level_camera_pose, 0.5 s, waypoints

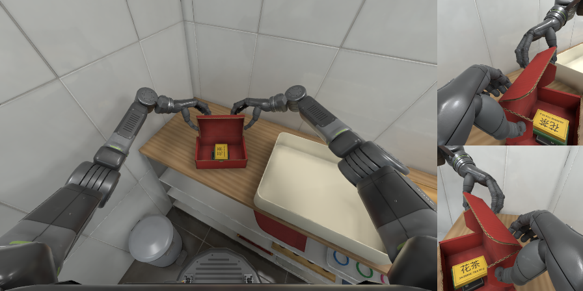R 85 475 525, -56 80 -21, -67 -29 69, 61, tips 14 9 124, 21 84 125, 4 84 125, -13 85 121, -27 87 110. L -65 475 521, 56 81 -18, -64 29 -71, 61, tips 15 -8 124, 21 -85 125, 4 -84 125, -12 -85 122, -28 -87 109. Base. Head 0 50. Camera 1450, 0 77 64, 100 0 0
R521619381444580479433471569061t500500500i500500500m500500500r500500500l500500500 L484619380556581482436529429061t500500500i500500500m500500500r500500500l500500500 B500500500 E500500

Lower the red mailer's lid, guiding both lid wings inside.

R521625370438578489430452552060t502501501m500500501 L485625369562578492432548444059t501498501i501501500l501501500
